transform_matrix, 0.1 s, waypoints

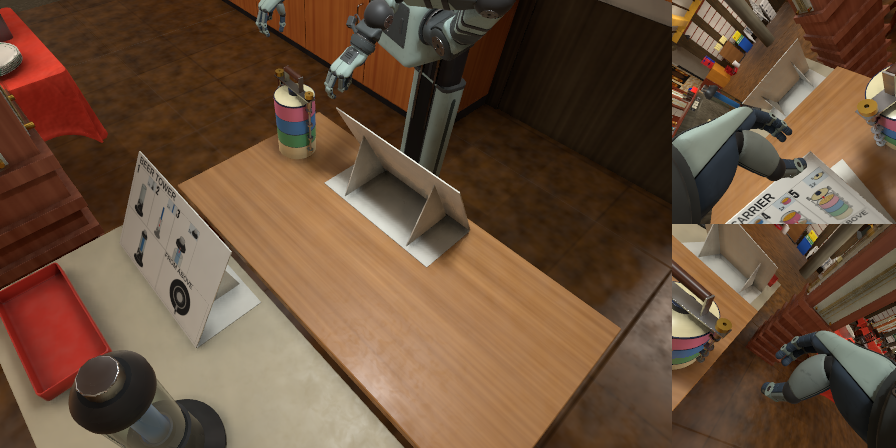R 481 -125 321, 1 7 -100, 100 9 2, 36, tips 12 15 105, 20 64 105, 6 64 105, -8 34 55. L 447 236 319, 3 -8 -100, -96 -27 -1, 36, tips 13 -15 104, 20 -63 105, 5 -63 105, -8 -34 55. Base. Camera 929 1106 979, -31 -55 -77, -89 46 2
right matrix: -0.092 0.996 0.011 0.481 0.994 0.091 0.065 -0.125 0.064 0.017 -0.998 0.321; gripper: 0.036; thumb: 0.012 0.015 0.105; index: 0.020 0.064 0.105; middle: 0.006 0.064 0.105; ring: -0.008 0.034 0.055
left matrix: 0.273 -0.962 0.031 0.447 -0.958 -0.274 -0.079 0.236 0.084 -0.008 -0.996 0.319; gripper: 0.036; thumb: 0.013 -0.015 0.104; index: 0.020 -0.063 0.105; middle: 0.005 -0.063 0.105; ring: -0.008 -0.034 0.055
base: 0.000 0.000 0.000

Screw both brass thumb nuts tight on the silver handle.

right matrix: -0.101 0.995 0.016 0.474 0.995 0.101 0.002 -0.147 0.000 0.016 -1.000 0.331; gripper: 0.037
left matrix: 0.208 -0.978 0.006 0.439 -0.978 -0.208 -0.009 0.259 0.010 -0.004 -1.000 0.330; thumb: 0.013 -0.016 0.104; index: 0.020 -0.064 0.105
